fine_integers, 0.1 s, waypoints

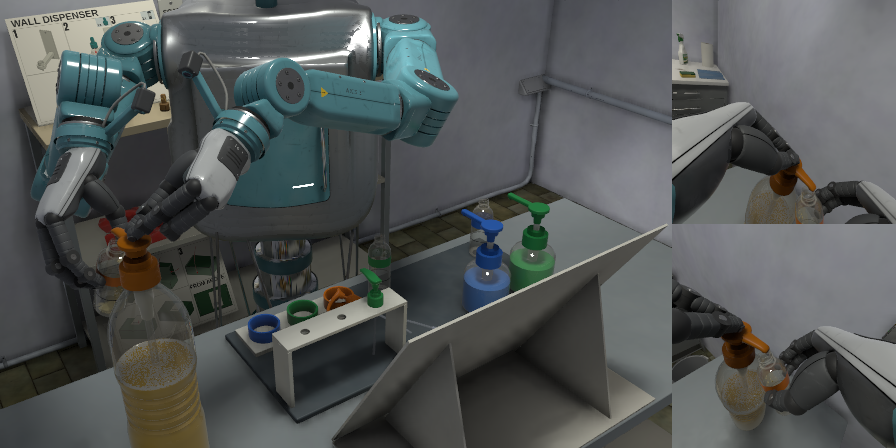R 640 -172 286, 26 43 -87, 75 -66 -10, 31, tips 15 22 124, 24 69 125, 6 68 125. L 685 -119 356, 22 -80 -55, -97 -25 -2, 0, tips 18 -41 124, 17 -49 125, 6 -45 63. Base. Camera 1332 50 707, -88 4 -48, 6 100 -2
63976,-17222,28555,-25451,-11171,-6102,3100,1535,2248,12408,2411,6858,12539,627,6838,12496,68534,-11886,35621,18614,-14510,10117,0,1849,-4089,12449,1708,-4915,12496,639,-4508,6317,0,0,0

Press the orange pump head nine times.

64166,-17222,28394,-25442,-11156,-6185,1626,1661,4640,11710,2242,5632,12202,596,5846,12167,68734,-11934,34199,18891,-14439,9861,0,1847,-6722,11219,2219,-2521,11266,650,-4498,6343,-18,-36,3
